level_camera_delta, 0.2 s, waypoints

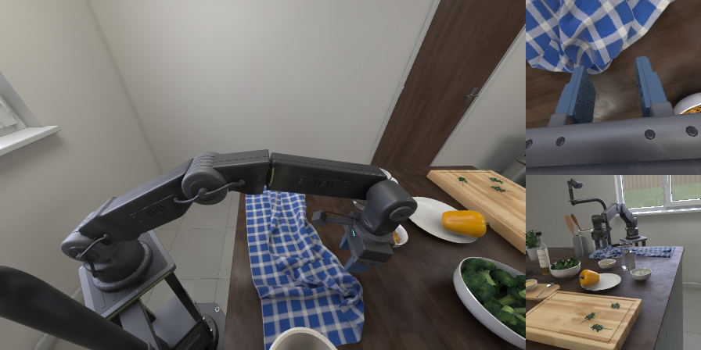R 211 403 221, -7 100 1, 15 0 99, 44. Camera 492, 0 59 81, 100 0 0

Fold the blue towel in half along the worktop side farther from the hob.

R496500502498477503496
